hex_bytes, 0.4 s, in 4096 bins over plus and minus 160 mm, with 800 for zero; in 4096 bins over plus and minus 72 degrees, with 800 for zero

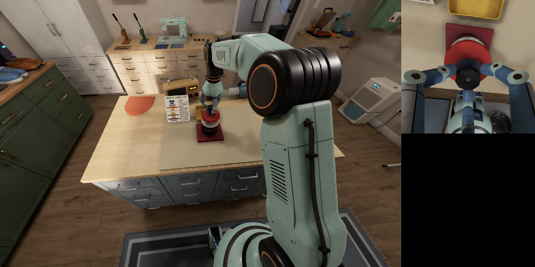R 55 448 534, 0 100 0, 95 0 -30, 44, tips 0 -30 146, 26 15 147, -26 15 146. Base. Head -6 51. Camera 667, 0 78 63, 100 0 0

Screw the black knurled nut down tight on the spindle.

8008008007FF8052DFAEF800800800800800800800800800800800800800800
